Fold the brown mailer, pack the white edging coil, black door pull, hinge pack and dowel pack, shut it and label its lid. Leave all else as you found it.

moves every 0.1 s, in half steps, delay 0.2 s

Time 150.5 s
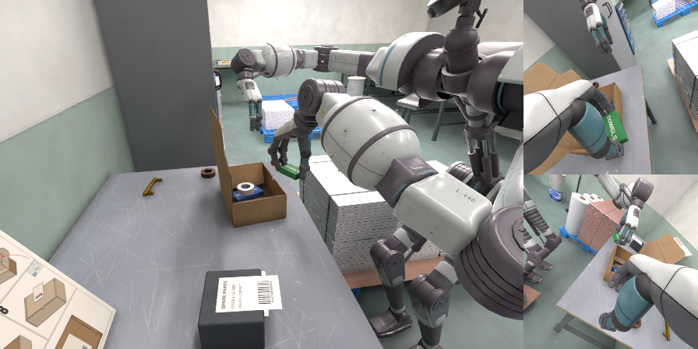C527 R496580528500600501517500402061t521517653i530599654m506599654e581526612 L523588440500600500559500419064t522490653i530406655m506405654e583568319

L395506545502514501500
L390510534502512501500
L396522528502510501500
L411538525501510503500
L442560514e490520531
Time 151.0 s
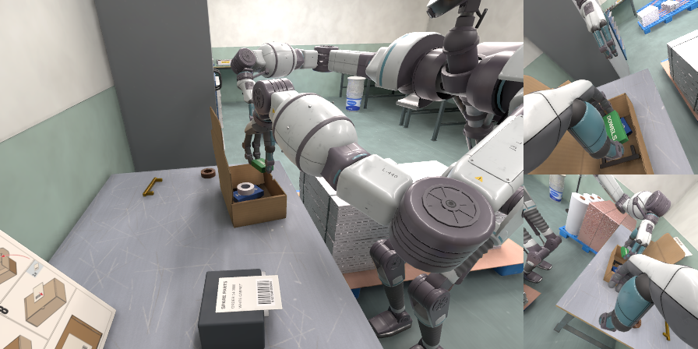C527 R496580528500600501517501402061t521517653i530599654m506599654e581526612 L498589457501600500546499411064t522490653i530406655m506405654e567566339

L475574504e506530510
L495566497
L500548496
L499530497
L501524498
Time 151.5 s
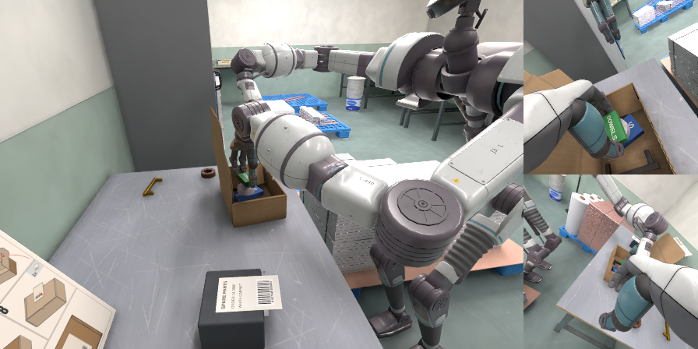C527 R496580528500600500517500402061t521517653i530599654m506599654e581526612 L488604460500600500543500410064t522490653i530406655m506405654e564571347

L500514500
hold
hold
hold
Lt500492500i500505499m500503500
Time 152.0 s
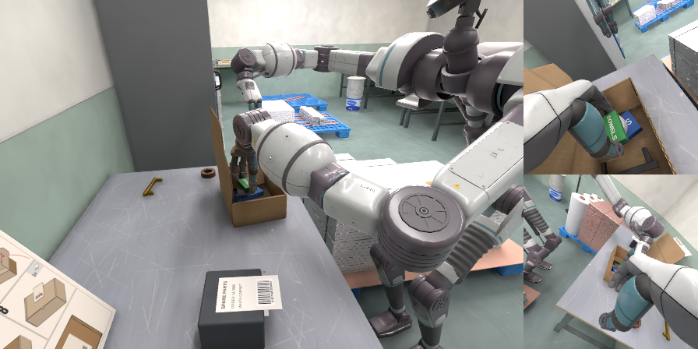C527 R496580528500600500517500402061t521517653i530599654m506599654e581526612 L488608459500600500543500410064t522490653i530406655m506405654e565574346

Lt500501500i500501500m500501500
Li500499500m500499500
hold
Lt500499500i500499500m500499500
Lt500501500i500499500m500499500
Lt500504500i500495500m500494500
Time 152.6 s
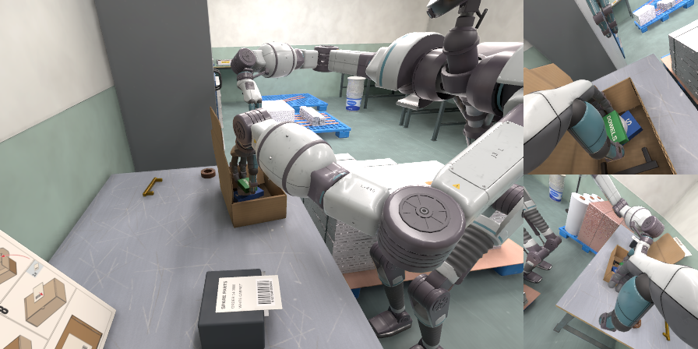C527 R496580528500600500517500402061t521517653i530599654m506599654e581526612 L488608459500600500543500410069t521492653i530404655m505403655e565574346

Lt500507500i500486500m500487500
Lt500505500i500488500
Lt500501500m500494500
Lt500498500i500499500
Lt500497500
Lt500497500
Lt500497500
L500490500
L500474500
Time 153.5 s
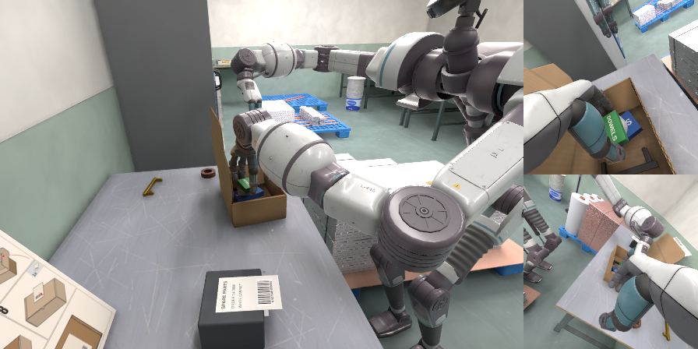C527 R496580528500600500517500402061t521517653i530599654m506599654e581526612 L488608459500600500543500410084t521496653i530391655m505391655e565574346

R497496494499498502500 L501448498
R488492480499492502500 L503422495500502500500
R475482459498484504500 L507402483499508502500e487446486
R461476438499476506500e418600455 L512402470498518504500e495446477
R452468421498470508500e398604433 L517402457500526504500e500448470
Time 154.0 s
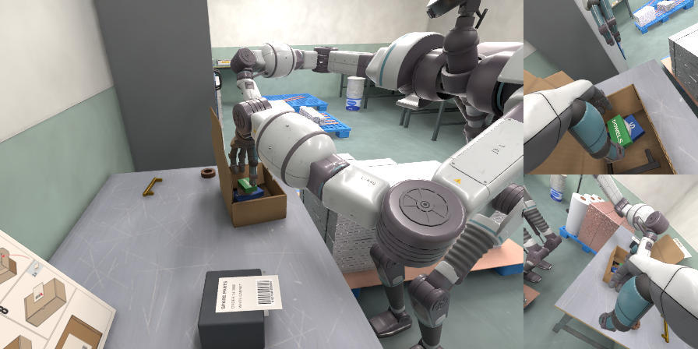C527 R495579527499600500519500402061t521517653i530599654m506599654e580529611 L489599459499600500543500410083t521494653i530391655m505391655e564570346

R449464413498466508500 L521404452500528504500
R448462412498464508500 L519404449499530506500
R448464412498464508500 L516406445497532505500
R448464412498466508500 L509416439497534505500
R445462413500466509500 L497428430499536506500
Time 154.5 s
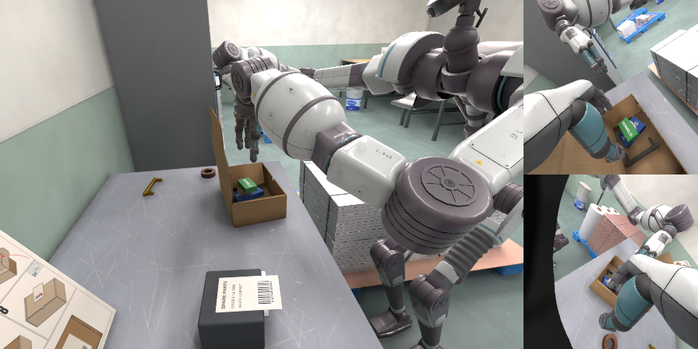C527 R484571508494600496544499410061t521517653i530599654m506599654e555552594 L493574449494600500523501403083t521494653i530391655m505391655e563557339

R447462414500466509500e413488405 L485452423499536506500
R449464415498466508500e426454423 L472470421498536508500e501474489
R456470430498472508500e444448440 L463490418496536507500
R469476449498480508500e460460453 L456500419496536507500
R480488471499488506500e479476475 L457508429497532505500
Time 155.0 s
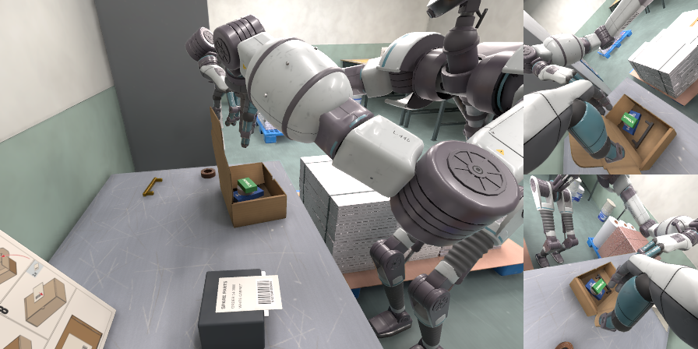C527 R470562486489599491569501428061t521517653i530599654m506599654e532554569 L491558431487599501492500400083t521494653i530391655m505391655e564550334

R491494488 L466506445497524505500
L478504465498514504500
hold
R502500501500500500500 L499502497497502501500
hold
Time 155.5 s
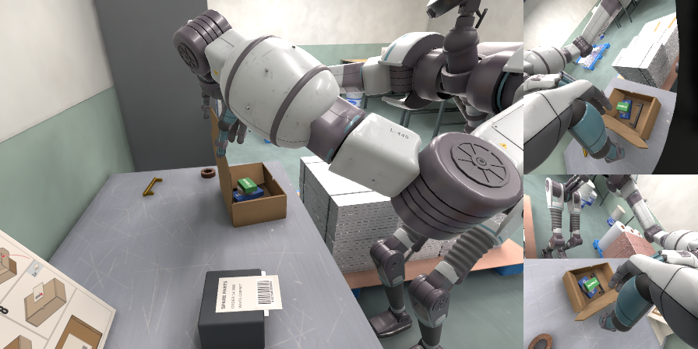C527 R465559478486598489576503435061t521517653i530599654m506599654e526548563 L482558415483598504469498405083t521494653i530391655m505391655e564547335

hold
hold
hold
R507496499497510496500t500504500i500497500m500497500
R513494500497518494500t500507500i500493500m500493500
R518494501497526489500t500510500i500490500m500490500
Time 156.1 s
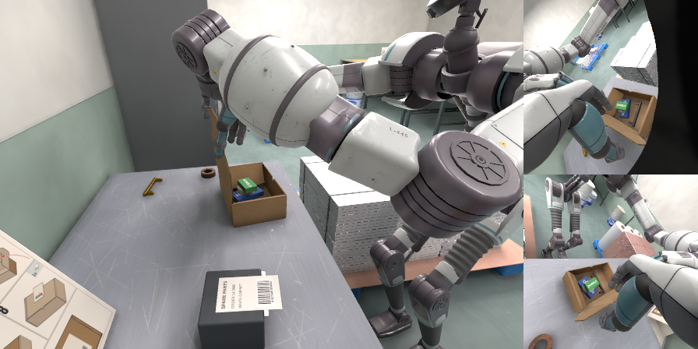C527 R465559478486598489576503435061t521517653i530599654m506599654e526548563 L482559415483598503468497405083t521494653i530391655m505391655e564547335

R521500500495530488500t500511500i500489500m500489500
R522518498493532487500t500510500i500489500m500489500
R522542501493532487500t500509500i500496500m500495500
R520570502495532488500t500503500i500496500m500495500e545524552
R519588503494530490500t500503500i500497500e547524551
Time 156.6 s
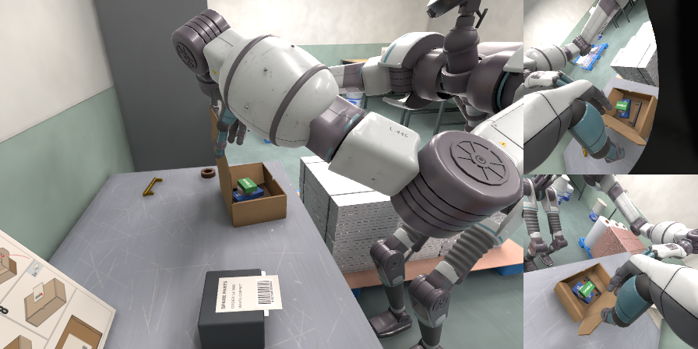C527 R470559478492599489560496420034t522530653i530585655m506585654e531550569 L482559415483598503468497405083t521494653i530391655m505391655e564547335

R517600502494526490500t500505498i500495499m500498499e548528546
R516602500495522493500t500501500i500499500m500499500e544528540
R514602499497520494500t500502500i500499500m500499500e537526532
R513592500497518494500t501508498i500495499m500497499e535522528
R511570501497514494500t500499500i501500500m499500500
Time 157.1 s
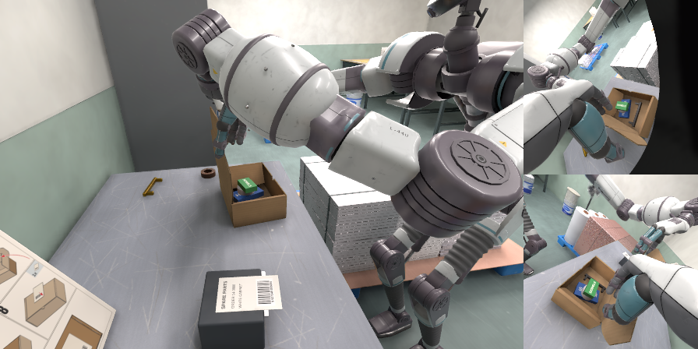C527 R475580478498599486538488408022t522537652i530579654m506580654e541557580 L482559415483598503468497405083t521494653i530391655m505391655e564547335

R508550502497510496500i500502501
R503540499i500503501m500501501
R501540498
R499542497
R501544498
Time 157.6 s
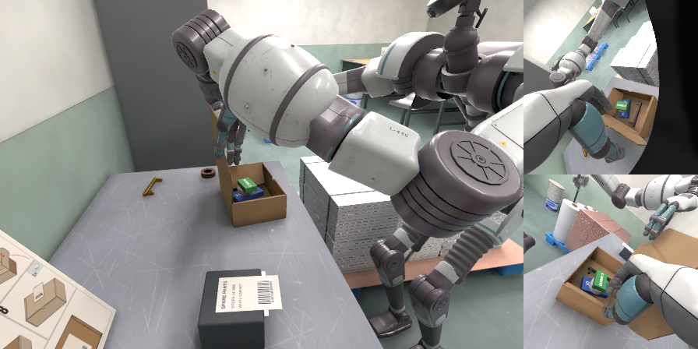C527 R478597478501599484527485405023t522536653i530580655m505580654e547561585 L482559415483598503468497405083t521494653i530391655m505391655e564547335

R501540498
R501532498
R501530498
R500530500e502502501
R500532500
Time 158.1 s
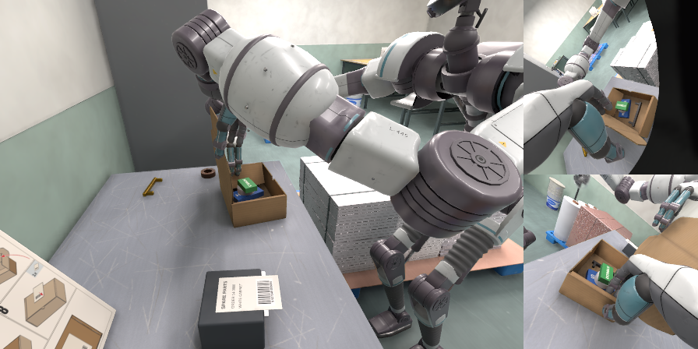C527 R478607477501599484527484405024t521536653i530580655m506580655e548565584 L482559415483598503468497405083t521494653i530391655m505391655e564547335

R500530500
R500530500
R498526499
R500518500i500499500
hold
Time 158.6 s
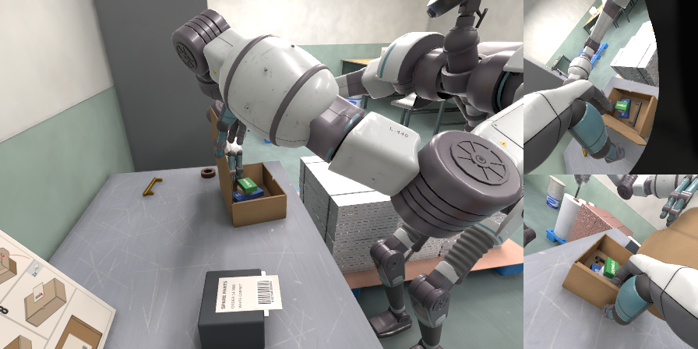C527 R478614477501599484527484405024t521536653i530580655m506580655e549566584 L482559415483598503468497405083t521494653i530391655m505391655e564547335

hold
hold
Rt500502501
Rt500504501
Rt500505500
Rt500506500
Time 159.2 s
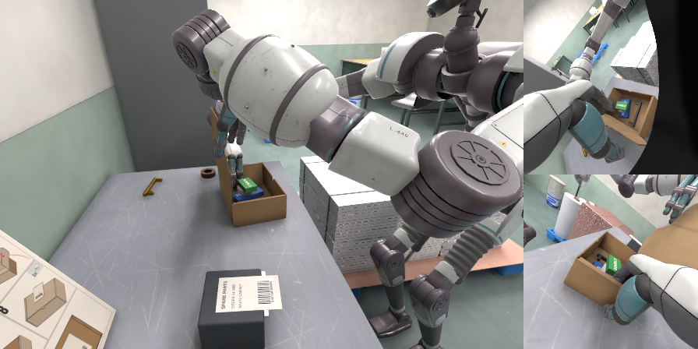C527 R478617477501599484527485405024t521536653i530580655m506580655e549567584 L482559415483598503468497405083t521494653i530391655m505391655e564547335

Rt500506498i500496499m500498499
Rt501517495i500488497m500494498
Rt503527490i500482494m500490496
Rt503527489i499482493
Rt503526489i499483493m500492497
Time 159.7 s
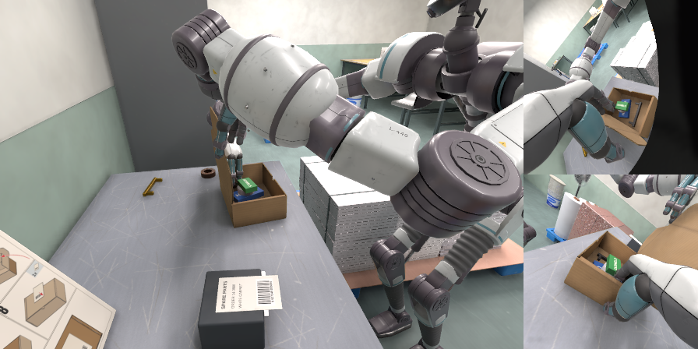C527 R478617477501599484527485405015t522542653i530577654m506578654e549567584 L482559415483598503468497405083t521494653i530391655m505391655e564547335

R499498502t503521491i499486495
R498500504m501494498
R499500506i500485495
Rt503521491i500484494m501493497
R500498504500502500500
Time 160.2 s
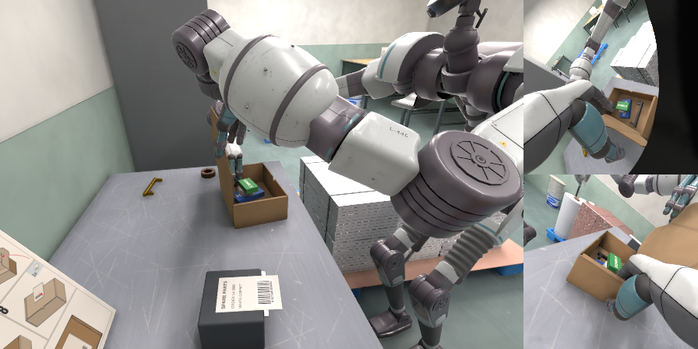C527 R478617477501599484527485405004t521549651i529573653m506574653e549567584 L482559415483598503468497405083t521494653i530391655m505391655e564547335

hold
R498500504
R499500502
hold
hold
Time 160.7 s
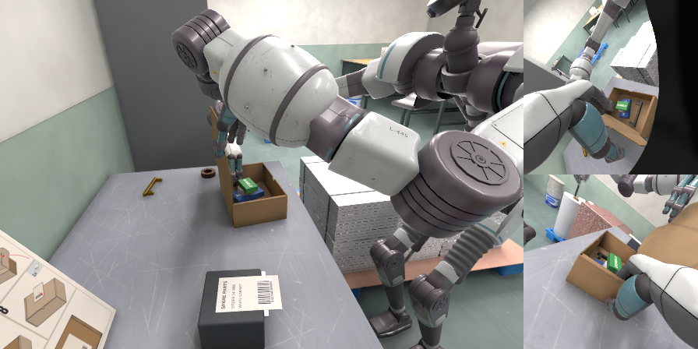C527 R478617478501599484526485405004t522549651i529572653m506574652e550567584 L482559415483598503468497405083t521494653i530391655m505391655e564547335

hold
hold
R500496500
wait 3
R500504500
R500512500
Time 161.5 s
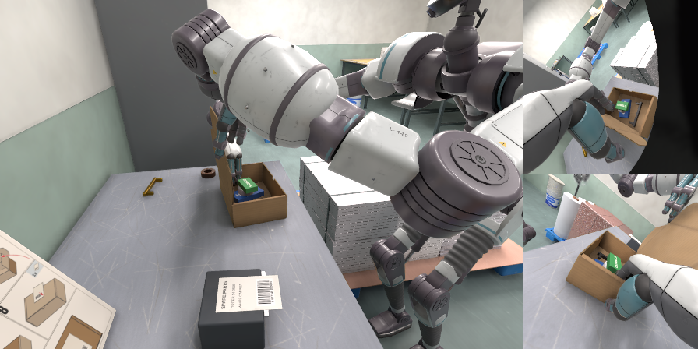C527 R477617478501599484526485405004t522549651i529572653m506574652e550567585 L482559415483598503468497405083t521494653i530391655m505391655e564547335

R502516501
R502518501
hold
hold
hold
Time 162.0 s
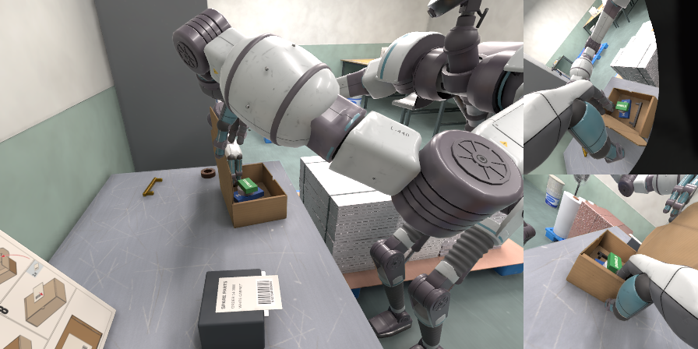C527 R477618478500599484526484405003t521549651i529572653m506574652e550567584 L482558415482598503468497405083t521494653i530391655m505391655e564547335

Rt503518493i500487495m500493498 L506500515501496498500t500497500i500503500m500504500
Rt502515495i500488496m500494498 L518498535502490496500t500493500i500506500m500505500
Rt502514496m500495499 L533496561503484495500t500490500i500509500m500505500
R500516500t502513496i500489497 L545494580503478495500t500496500i500504500m500505500
R500514500t502512496i500490497 L552496592504474493500t500496500i500504500m500505500e502510501
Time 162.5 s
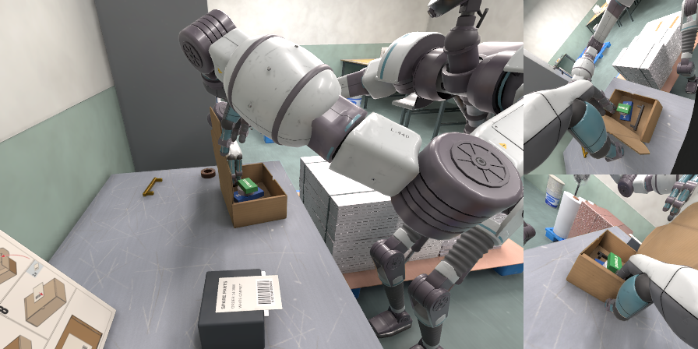C527 R477618478500599484526484405004t521549651i529572653m506573653e550567585 L485558419484599503472498404074t522489653i530395655m505395655e564548335

L553502595504474493500t500499500i500502500m500501500
Rt502511497 L545516597505472491500t500493499i500506499m500502499
R500514500i500491497m500496499 L538534598505472491500t500499500i500501500m500501500
R500512500t502511497 L524552593505472491500t500497500i500502500m500503500
Rm500496498 L512568586507472492500t500502500i500498500m500501500
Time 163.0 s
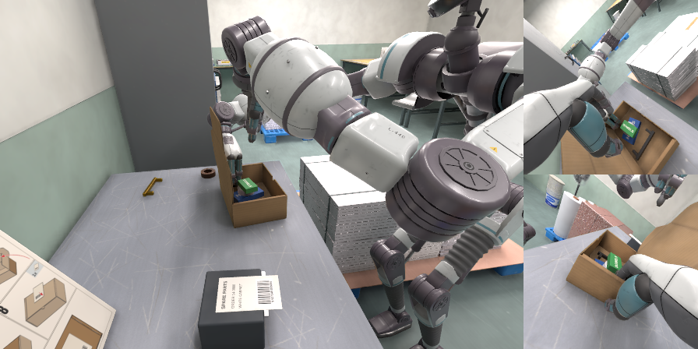C527 R477618478500599484526484405004t521548652i529572653m506573653e550567584 L496558440488599502492501400063t522484653i530402655m505399655e563551337

R500512500t501510497 L501580578507474492500t500501500e494542528
R500510500 L493588571506476494500e495542529
L489590567504476493500
L487590561503478495500
R500508500 L489582549504482497500
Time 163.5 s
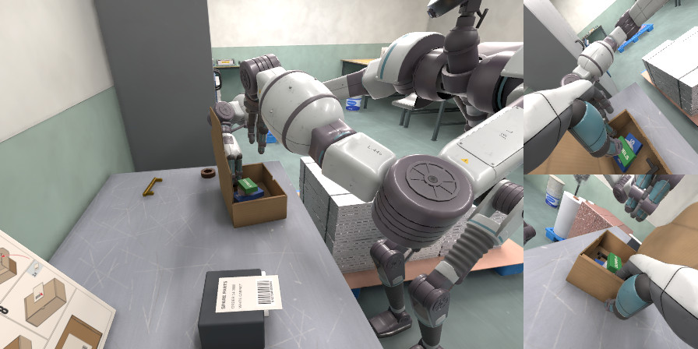C527 R477618478500599484526485405005t522548652i530572654m506574653e550568584 L500577464496600504518504402062t522483653i530401654m506401654e561560345

L491568534504488497500
L493554517
L497546505500498500500
L500528500
hold
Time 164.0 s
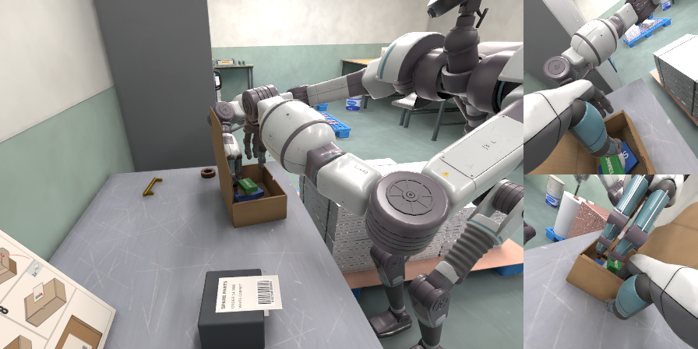C527 R477618478500599484526485405005t522548652i530572654m506574653e550567584 L498595473499600505530505405062t522483653i530401654m506401654e561570352

hold
hold
hold
L497502501
L496502500
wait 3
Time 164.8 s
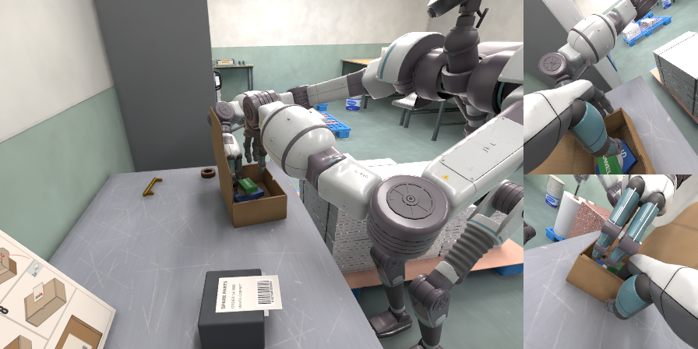C527 R477618478500599484526485405005t521548652i530572654m506574653e550567584 L498597473498600505530505405062t522483653i530401654m506401654e561572352

L499510502
L499518502
L499524502e504506497
L497522501
R500508500 L498528499
L498534499m500498501
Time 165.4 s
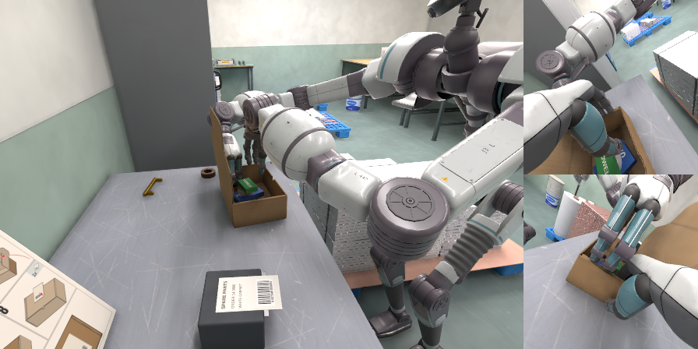C527 R477618478500599484526485405005t521548652i530572654m506574653e550567584 L498599473498600505530506405061t522483653i530401654m506402654e562573352

L498534499i499499501
L498534499m500497501
Li499498501
Li499498501
Lm501496501
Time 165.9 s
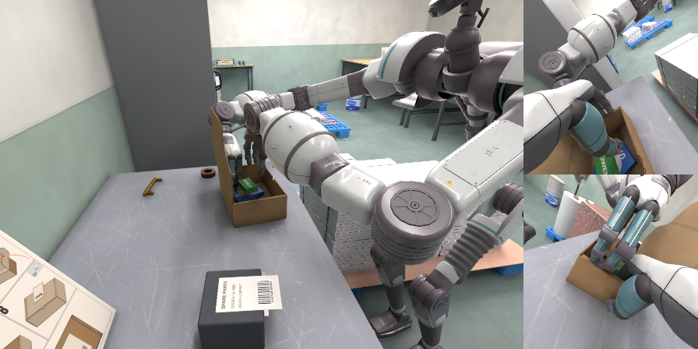C527 R477618478500599484526485405005t521548652i530572653m506574653e550567584 L498600473497600509530509405060t522483653i530402654m505403654e563575351

R500506500t501505498i500496498m500498499 Lm501496502
R500504500t500501500i500499500m500499500 Li499498502m501495502
R499500502t500499500i500501500m500501500
R499498502500498500500 Li499497501
R497498501t501500500i500501500m500502500 Lm500495501
R496498498t501500500i500501500m500502500 Lm500496501
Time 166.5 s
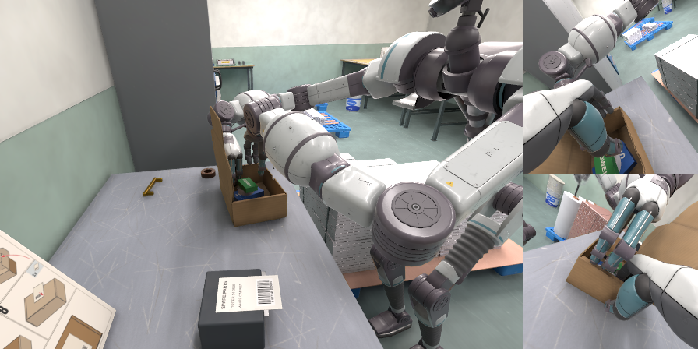C527 R478617478500599484526485405008t520545652i530573654m506574653e550567584 L498599473497599510529510405062t522483653i530401655m506401655e563575351

R496498498t501496500i500505500m500505500 L497526501
R497500496t500491500i500506501m500505501 L498512499i500501500
R498496499t500490500 L499494493
R498486499t500494501m500501501 L502472488m500497501
R499476502t500499500 L504456484i500501500
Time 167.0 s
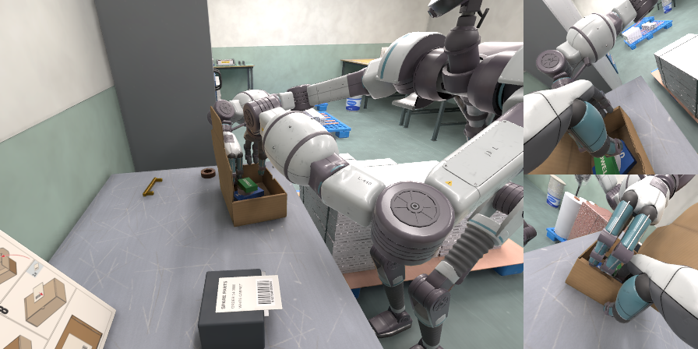C527 R478617478500599484527485405020t521539653i530579654m506580654e549567584 L498599473498600508530508405062t522483653i530400655m506401655e563575351

R500470500 L506452481m500502499
R502470501t500501500 L504470484m500503499
R500474500i500501500 L500486491
R499482502e496488503
Re497490501
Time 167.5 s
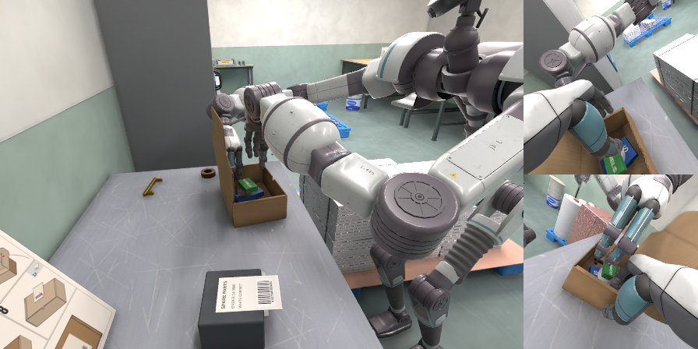C527 R478610478500599484527485405024t521536653i530580655m506580654e549566585 L499591469498600505530505405063t522483653i530400655m506400655e562569348

hold
hold
hold
hold
hold
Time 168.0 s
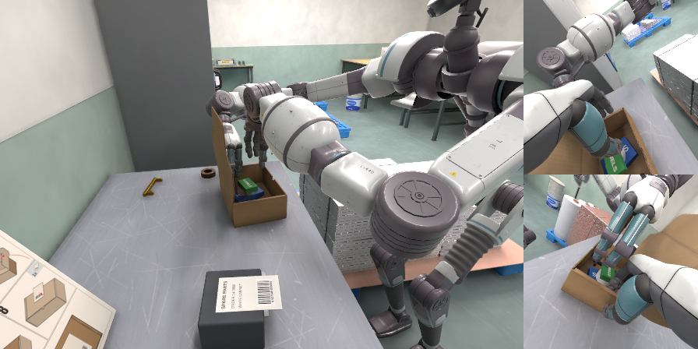C527 R478608478500599484527485405024t521536653i530581655m506580654e549564585 L499591469498600505530505405063t522483653i530400655m506400655e562569348

hold
R500502500
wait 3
L500512509
L498526517
L496536520500498500500
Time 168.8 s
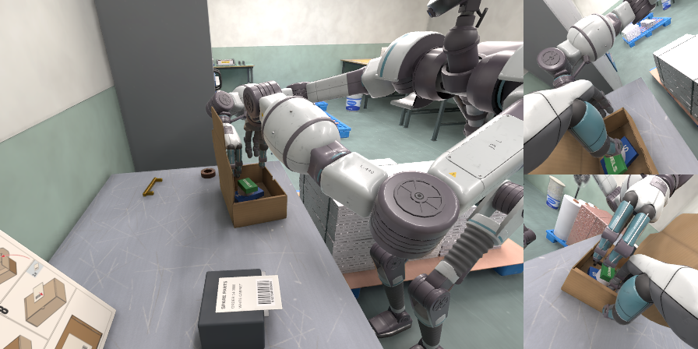C527 R478609478500599484527485405024t521536653i530581655m506580654e549564585 L499591469498600505530505405063t522483653i530400655m506400655e562569348

L495536518e499514511
L499534511e502512505
L500528504e504512502
L500524500e507512499
L500528500
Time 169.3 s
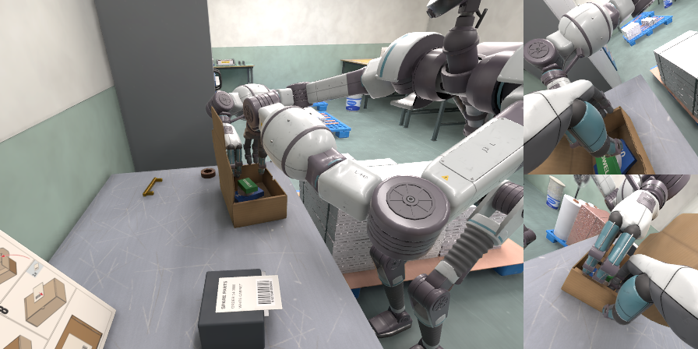C527 R477609478500599484527485405024t521536653i530581655m506580654e549564585 L498599473498600505531505405062t522483653i530400655m506400655e562572351

L500536500
L500542500
L500542500
hold
hold
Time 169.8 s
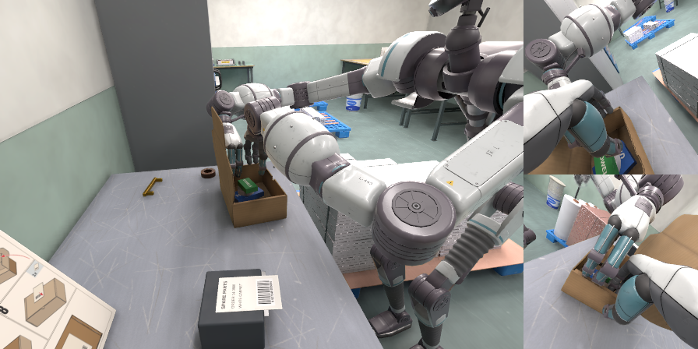C527 R478608478500599484527485405024t521536653i530581655m506580654e549564585 L498600473497600509531510405061t522483653i529401654m506402654e563575350

Rt500496500i500503500m500504500 L500522500m499498501
R495500502t500493500i500507500m500507500 L499502497i501499501
R496486500t500490500i500509500m500510500 L499470493488504498500
R497466501t500489500i500510500m500511500 L501438485491508500500m500498500
R500436500t500489500i500511500m500511500 L506408464494514503500m501500500
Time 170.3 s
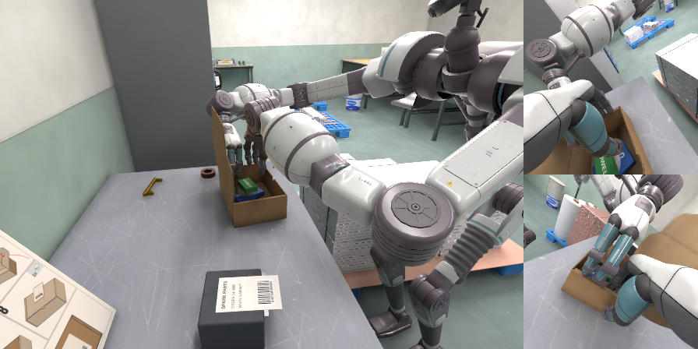C527 R477608478500599484527485405034t521531653i530586655m506586654e549564585 L498599473498600508531508405062t522483653i530400655m505401655e563575350

R501416498500498500500t500491500i500509500m500508500 L512402445494518506500e496442466
R495400497501490503500m500505500 L511400433496522507500e500438459
R490398497502482505500 L509404430497524505500
R485398499503478506500e460470469 L503408424495526504500
R485400499505478507500 L496416420494526506500
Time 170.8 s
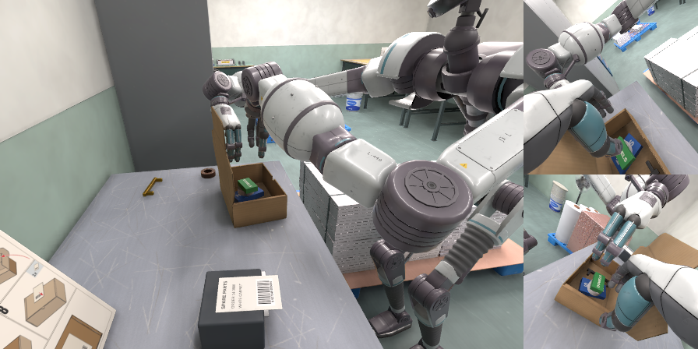C527 R477589478499599484531485406061t521517653i530599655m506599654e546560584 L500577461494600504516505401063t522483653i530400655m506400655e561562345

R482396499504476509500 L485428410496528507500
R483402498504472509500 L472444401496530507500
R479418497506470510500 L456466396496530507500
R477440496508468511500 L446486395494530506500
R475468500507466513500e463476455 L442502398494528506500e500482491
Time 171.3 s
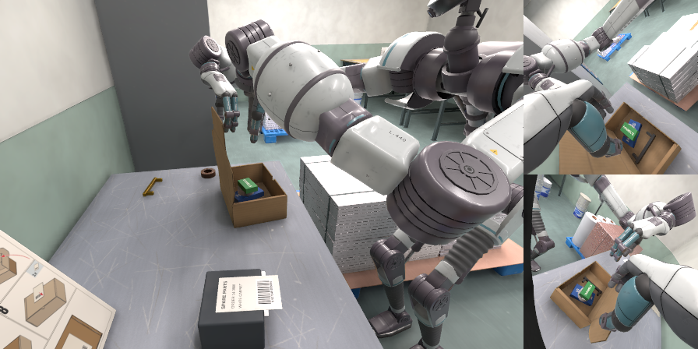C527 R472564478495599486552491415062t521517653i530599655m506599654e536553575 L496558439488599503492502400062t522483653i530400655m506400655e564552337

R476490498505466512500 L443506405496526507500e503482490
R479504500506470510500 L453508424496520507500
R484508500506476510500 L466506445495514504500
R490506501503486506500 L483502473496508503500
R497502501 L494500490
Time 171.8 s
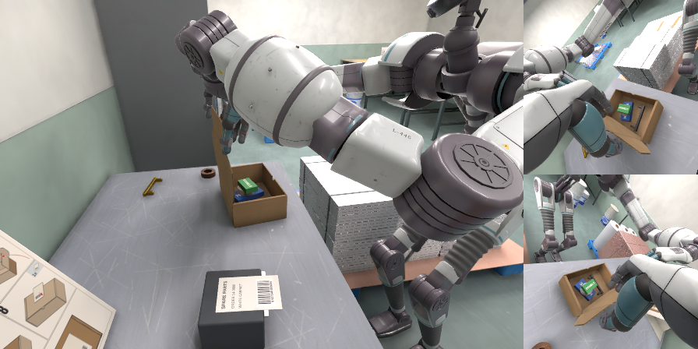C527 R467558478489599488572500431062t521517653i530599655m506599654e527549564 L484558418483599504471499404062t521483653i530400655m506400655e564548334

R500500500
hold
hold
hold
R500502500 L500502500
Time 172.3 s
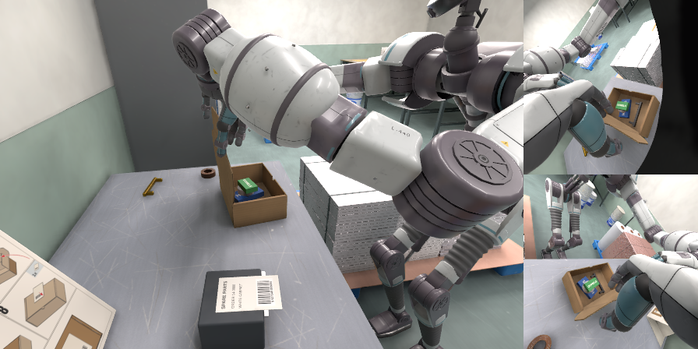C527 R465558478487598489576503435062t521517653i530599655m506599654e526548562 L482559415482598503468497405062t522483653i530400655m506400655e564547334

R500502500e504492502 L500502500e503496499
R500502500e505488503 L500502500e504492500
Re507484504 L500502500e506488501
R502504501e507486504 Le507488499
R499502502e509482505 Le507484499
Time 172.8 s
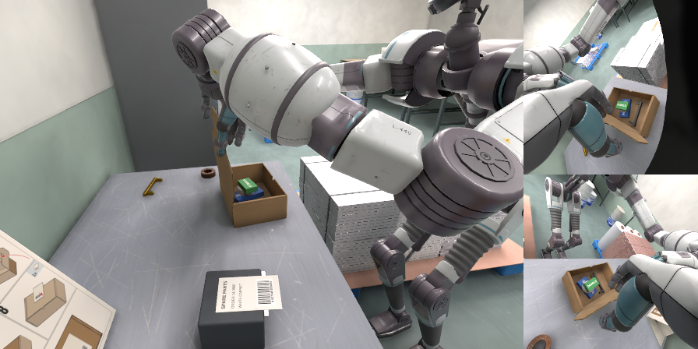C527 R465559478487598489576503435062t521517653i530599655m506599654e526547562 L482559415482598503468497405062t521483653i530400655m506400655e565546334

Re509478505 Le509482500
R500502500e510474503 Le511480501
Re511472504 L500502500e512478502
R500504500e511470504 Le512476502
Re512468502 Le511474504
